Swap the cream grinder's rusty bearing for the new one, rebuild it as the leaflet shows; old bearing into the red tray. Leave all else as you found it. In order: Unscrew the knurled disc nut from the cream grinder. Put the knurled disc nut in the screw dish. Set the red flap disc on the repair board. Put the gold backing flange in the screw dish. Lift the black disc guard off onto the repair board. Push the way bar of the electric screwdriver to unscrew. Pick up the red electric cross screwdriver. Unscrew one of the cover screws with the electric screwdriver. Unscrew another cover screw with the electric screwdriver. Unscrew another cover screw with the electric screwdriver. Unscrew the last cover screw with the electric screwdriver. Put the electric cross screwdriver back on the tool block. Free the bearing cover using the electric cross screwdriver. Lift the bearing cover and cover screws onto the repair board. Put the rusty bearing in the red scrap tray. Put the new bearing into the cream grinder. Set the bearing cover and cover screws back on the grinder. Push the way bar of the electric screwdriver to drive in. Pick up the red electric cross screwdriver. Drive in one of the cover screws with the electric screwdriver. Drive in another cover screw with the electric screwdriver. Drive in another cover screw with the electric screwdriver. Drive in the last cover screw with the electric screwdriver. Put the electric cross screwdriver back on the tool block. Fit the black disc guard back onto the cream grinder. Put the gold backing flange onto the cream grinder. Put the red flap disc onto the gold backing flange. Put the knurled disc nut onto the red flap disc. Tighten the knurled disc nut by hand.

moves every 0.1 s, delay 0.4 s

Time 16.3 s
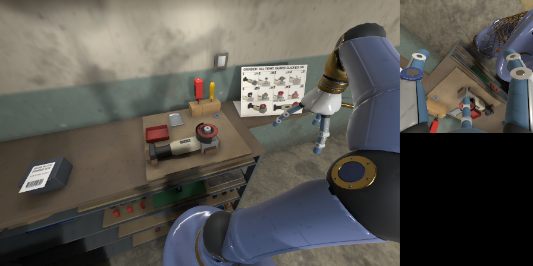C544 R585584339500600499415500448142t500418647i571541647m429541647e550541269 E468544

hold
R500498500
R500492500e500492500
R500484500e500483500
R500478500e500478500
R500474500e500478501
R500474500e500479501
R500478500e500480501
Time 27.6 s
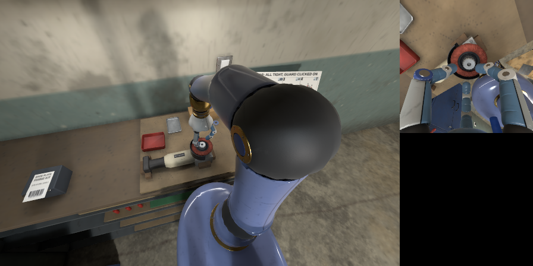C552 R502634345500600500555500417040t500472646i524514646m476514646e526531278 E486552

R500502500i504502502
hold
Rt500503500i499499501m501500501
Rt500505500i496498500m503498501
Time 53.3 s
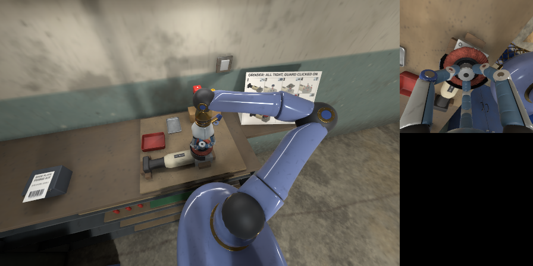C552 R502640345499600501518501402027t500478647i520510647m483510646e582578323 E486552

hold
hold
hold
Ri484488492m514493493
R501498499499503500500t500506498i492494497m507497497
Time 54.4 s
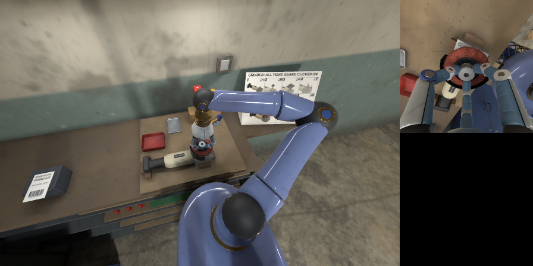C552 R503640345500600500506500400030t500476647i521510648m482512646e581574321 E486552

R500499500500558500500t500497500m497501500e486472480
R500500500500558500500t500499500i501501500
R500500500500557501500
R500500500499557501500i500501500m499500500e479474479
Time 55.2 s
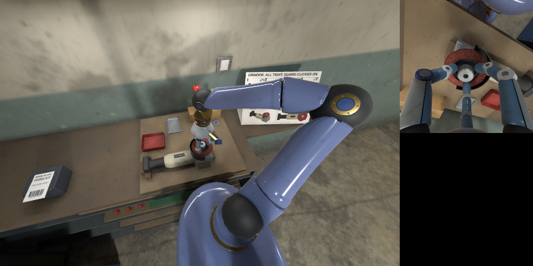C552 R503640344500600500400500506039t500472647i525513646m477514646e568549304 E486552

R500500500500557500500
R500500500500557501500e468485481
R500500500500557501500
R501500501500557500500
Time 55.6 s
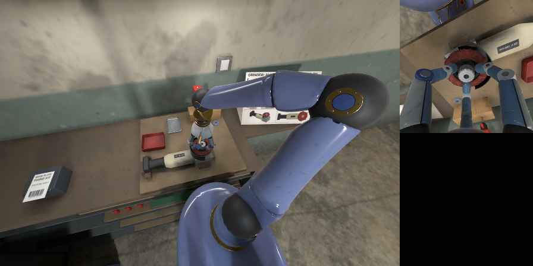C552 R503640345500600500449500586040t500472647i524514646m477514646e554539294 E486552

R500500501500557500500
R500500500500557501500
R500500500500557501500
R500500500499557500500
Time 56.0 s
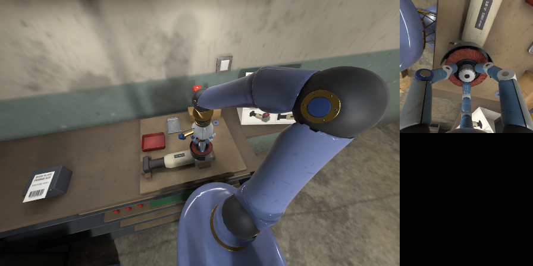C552 R503640344500600500532500595040t500472647i524514646m477514646e539533286 E486552

R500499500499557500500
R500499500500557500500
R500500500500557500500
R500500500500557500500m499500500
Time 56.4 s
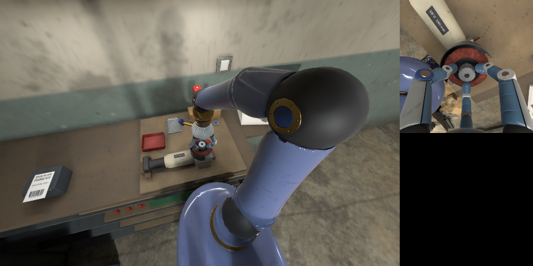C552 R503640345500600500588500547040t500472647i524514646m477514646e532532283 E486552

R501500501500554500500t500503500i498499500m501499500
R500500500500540500500t500505500i496498500m503498500
R500501500500523500500t500505500e497501500
R500501500500507500500t500505500i496498500m503498500
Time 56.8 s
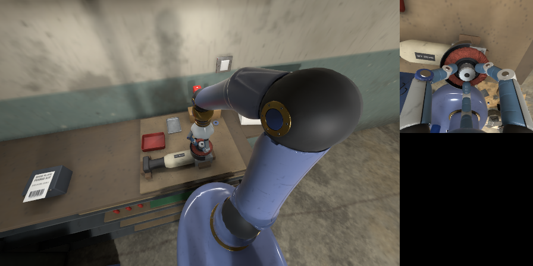C552 R503640344500600500589500454040t500472647i524514646m476514646e530532282 E486552

R500500500500492500500t500499500i496498500m503498500
R500499500500470500500t500499500i500501500m503498501
R500500500500451500500t500501499i499499499m499500500
R500500500500443500500t500507498i494495497m506497497e502500501
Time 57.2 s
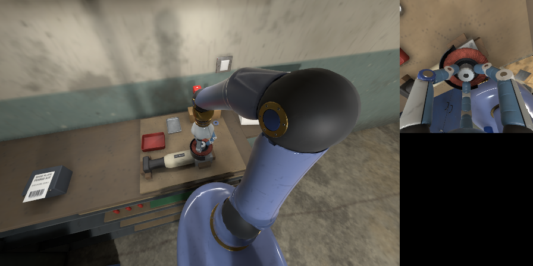C552 R503640345500600500564500423032t500476647i521512646m479512646e529532282 E486552

R500499500500442500500t500512496i487491494m512494494
R500499499501442500500t500515494i483490492m516492492
R500499499501442500500
R500499500500441500500t500513495i484490492
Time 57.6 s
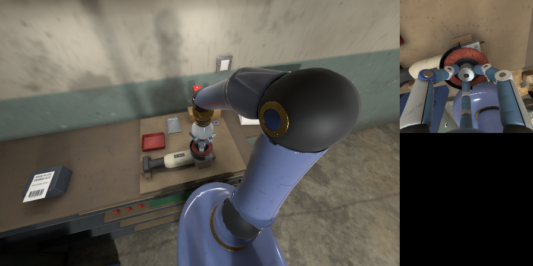C552 R503640345500600500594500465031t500476646i520512646m480511647e530532283 E486552

R500499500500441500500t500512495m514491493e514502507
R500499500500442500500
R500499499500442500500
R500499499500441500500
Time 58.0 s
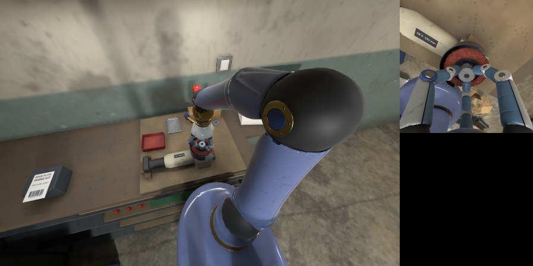C552 R503640345500600500581500559027t500479646i519512646m481511646e533532284 E486552

R500499499501441500500
R500499499500442500500
R500498499500442500500
R499498499500442500500
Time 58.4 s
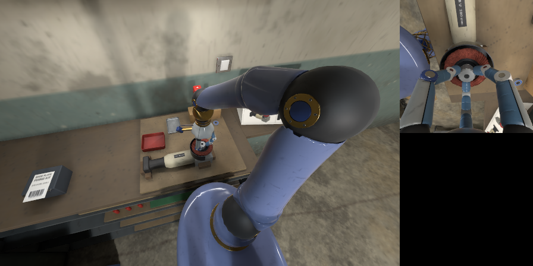C552 R503640344500600500507500600027t500479646i518513646m481511646e544534288 E486552

R499498499500442500500i486488492m516492492
R499499499500442500500e532526525
R500500499500441500500
R500500499500441500500
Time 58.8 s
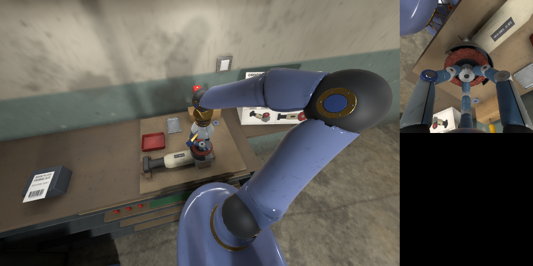C552 R503640344500600500435500576027t500479646i518513646m480510646e559541297 E486552

R499500499500442500500e521530524
R499499499500442500500
R500500499500442500500t500513494i485491492m515493493
R500500498501442499500e513531522
